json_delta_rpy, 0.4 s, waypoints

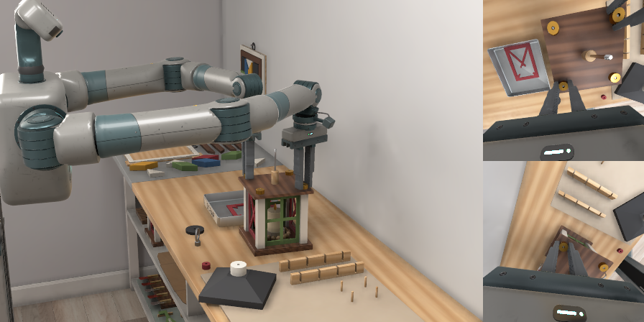R 768 -76 197, 0 0 -100, -93 -36 0, 22. L 642 52 197, 0 0 -100, -2 -100 0, 22. Base. Camera 89 -1940 918, 25 92 -31, 97 -26 -1

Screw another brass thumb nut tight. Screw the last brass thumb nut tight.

{"right": {"position": {"x": -0.4, "y": -0.2, "z": -0.2}, "rotation": {"roll": -0.1, "pitch": 0.0, "yaw": -59.8}, "grip": 0.00}, "left": {"position": {"x": 0.3, "y": 0.3, "z": 0.0}, "rotation": {"roll": 0.4, "pitch": 0.3, "yaw": -59.7}, "grip": 0.00}, "base": {"forward": -0.2, "left": 0.0, "turn_left": 0.0}}
